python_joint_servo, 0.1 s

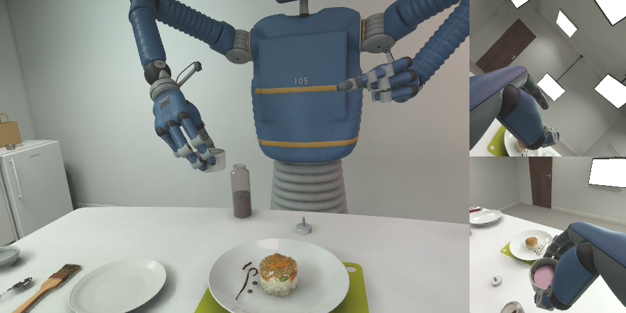R joints 125 37 25 102 16 -5 -41, 713 -185 224, -11 49 -87, 98 22 -1, 80, tips 26 20 198, 42 126 200, 11 126 199, -18 68 90. L joints 126 45 9 140 -46 80 40, 602 198 393, 54 -83 -11, -83 -51 -21, 35, tips 27 -33 198, 27 -117 200, 11 -70 120, -18 -65 107. Torso joints 462. Camera 1528 185 447, -91 -33 -25, -32 95 -7
right.servo_j([2.178, 0.644, 0.438, 1.788, 0.272, -0.088, -0.717])
right.gripper.move(0.080)
right.move_thumb(0.026, 0.020, 0.198)
right.move_index(0.042, 0.126, 0.200)
right.move_middle(0.011, 0.126, 0.199)
right.move_ring(-0.018, 0.068, 0.090)
left.servo_j([2.203, 0.788, 0.159, 2.444, -0.811, 1.391, 0.704])
left.gripper.move(0.035)
left.move_thumb(0.027, -0.033, 0.198)
left.move_index(0.027, -0.117, 0.200)
left.move_middle(0.011, -0.070, 0.120)
left.move_ring(-0.018, -0.065, 0.107)
torso.move(0.462)

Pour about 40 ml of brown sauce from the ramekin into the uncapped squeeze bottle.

right.servo_j([2.133, 0.629, 0.478, 1.696, 0.210, -0.265, -0.780])
right.gripper.move(0.065)
right.move_thumb(0.028, 0.037, 0.196)
right.move_index(0.041, 0.118, 0.199)
right.move_middle(0.011, 0.117, 0.198)
left.servo_j([2.202, 0.789, 0.159, 2.444, -0.813, 1.391, 0.705])
left.gripper.move(0.034)
left.move_thumb(0.026, -0.032, 0.198)
left.move_index(0.027, -0.116, 0.200)
left.move_middle(0.011, -0.070, 0.119)
left.move_ring(-0.018, -0.065, 0.106)
